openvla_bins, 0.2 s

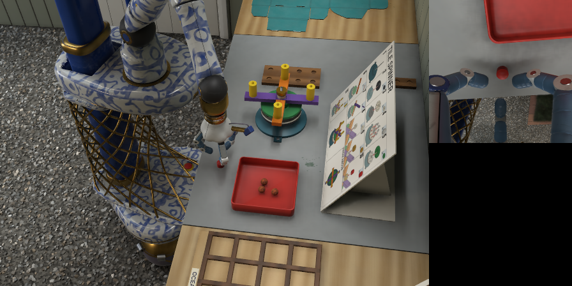R 15 32 1578, 7 67 74, -71 56 -44, 38, tips 0 -27 133, 23 13 132, -23 13 132. Base. Camera 1228, -7 -67 -73

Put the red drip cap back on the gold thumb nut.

129 141 139 128 127 127 67 128 128 128 128 128 128 128 128 128 128 128 128
